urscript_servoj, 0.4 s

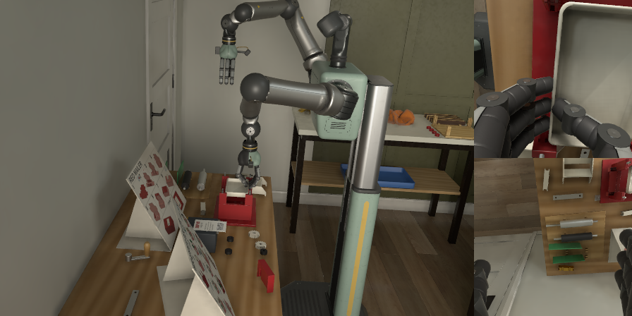R joints 153 23 -131 98 -74 54 61, 500 -180 486, 0 0 -100, 0 100 0, 126, tips 0 -75 145, 23 74 147, 0 74 147, -23 74 147. L joints 105 29 -124 127 -61 -4 3, 382 135 121, -2 0 -100, 100 0 -2, 0, tips 0 7 144, 23 -7 146, 0 -7 146, -23 -7 146. Torso joints 809. Base. Camera 418 1950 909, 1 -94 -35, -100 -3 6
servoj([2.6658, 0.3968, -2.2936, 1.7135, -1.2944, 0.9343, 1.0729]) # right
rq_move(0) # right
set_thumb([0.000, -0.075, 0.145]) # right
set_index([0.023, 0.074, 0.147]) # right
set_middle([0.000, 0.074, 0.147]) # right
set_ring([-0.023, 0.074, 0.147]) # right
servoj([1.8335, 0.5100, -2.1556, 2.2213, -1.0680, -0.0650, 0.0499]) # left
rq_move(255) # left
set_thumb([0.000, 0.007, 0.144]) # left
set_index([0.023, -0.007, 0.146]) # left
set_middle([0.000, -0.007, 0.146]) # left
set_ring([-0.023, -0.007, 0.146]) # left
set_torso([0.809])
set_base([0.000, 0.000, 0.0000])

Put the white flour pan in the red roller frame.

servoj([2.6646, 0.3980, -2.2927, 1.7155, -1.2933, 0.9326, 1.0748]) # right
servoj([1.8119, 0.5038, -2.1639, 2.2106, -1.0586, -0.0893, 0.0441]) # left
set_thumb([0.000, -0.025, 0.121]) # left
set_index([0.023, 0.012, 0.136]) # left
set_middle([0.000, 0.012, 0.136]) # left
set_ring([-0.023, 0.011, 0.136]) # left
set_base([0.000, 0.000, -0.0002])
